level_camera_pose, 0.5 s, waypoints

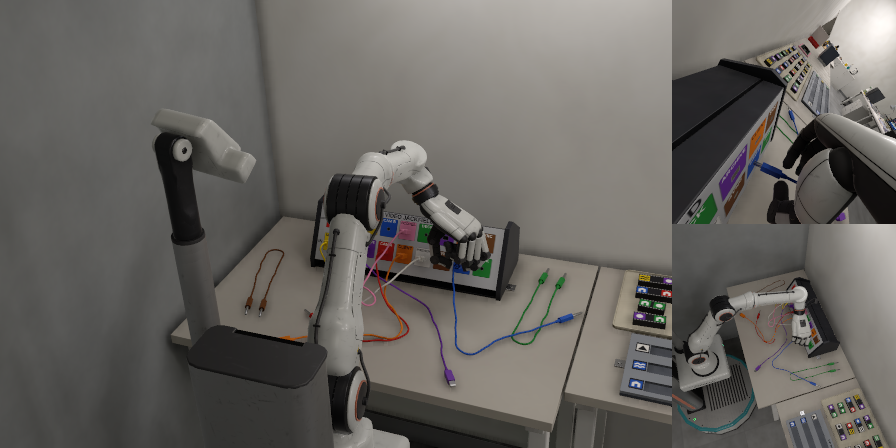R 212 1094 1658, -8 98 -15, 92 2 -40, 10, tips 25 44 155, 25 89 157, 9 62 105, -14 57 93, -30 56 85. Base. Camera 1178, -3 50 87, 100 7 0
R553773664492598485592502460010t500500500i500500500m500500500r500500500l500500500 B500500500

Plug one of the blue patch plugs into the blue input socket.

R552773663494600493591503458010t500499499i500499500
